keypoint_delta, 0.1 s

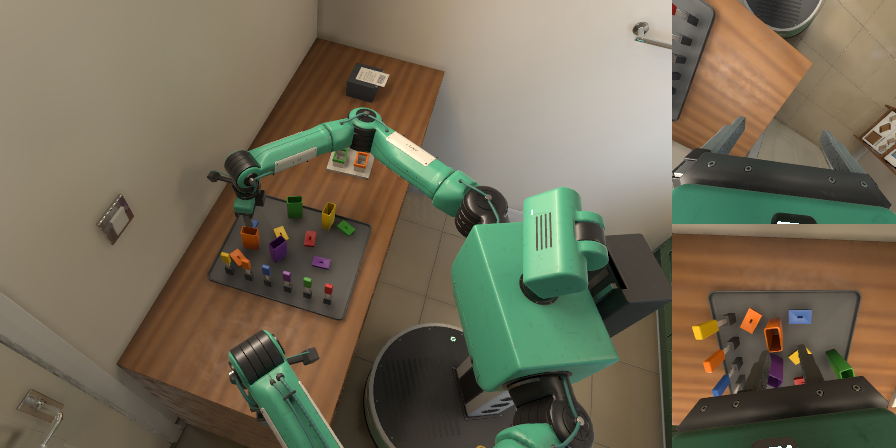R -177 1091 729, 0 100 0, 12 0 99, 40. L -84 961 224, 0 100 0, 11 0 -99, 110. Base. Camera 2052, 5 84 55, 100 -6 0

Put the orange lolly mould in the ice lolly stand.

R491515485495501501502501500 L500499500 B500500500
